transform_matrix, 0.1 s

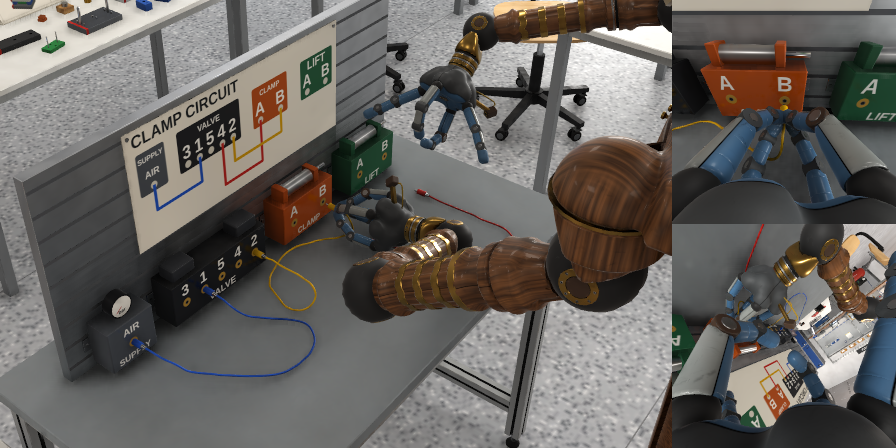R 676 -247 238, -2 80 -61, -1 60 80, 23, tips 0 -22 163, 146 0 157, 0 21 162, -146 0 158. L 801 -140 61, 99 6 -15, 15 -70 70, 0, tips 0 7 177, 7 -1 177, 2 -12 178, -11 3 178. Base. Camera -217 1160 1286, 50 -62 -61, -78 -63 0
right matrix: -1.000 -0.014 -0.018 0.676 -0.023 0.605 0.796 -0.247 -0.001 0.796 -0.605 0.238; gripper: 0.023; thumb: 0.000 -0.022 0.163; index: 0.146 0.000 0.157; middle: 0.000 0.021 0.162; ring: -0.146 0.000 0.158
left matrix: 0.063 0.152 0.986 0.801 0.714 -0.698 0.062 -0.140 0.698 0.700 -0.152 0.061; gripper: 0.000; thumb: 0.000 0.007 0.177; index: 0.007 -0.001 0.177; middle: 0.002 -0.012 0.178; ring: -0.011 0.003 0.178
base: 0.000 0.000 0.000

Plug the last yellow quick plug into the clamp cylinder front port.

right matrix: -1.000 -0.015 -0.017 0.676 -0.023 0.605 0.796 -0.247 -0.001 0.796 -0.605 0.238; index: 0.145 0.000 0.158; middle: 0.000 0.021 0.163
left matrix: 0.065 0.152 0.986 0.808 0.714 -0.697 0.060 -0.139 0.697 0.700 -0.154 0.062; thumb: 0.000 -0.005 0.169; index: -0.013 0.000 0.164; middle: 0.000 0.010 0.164; ring: 0.011 0.000 0.164
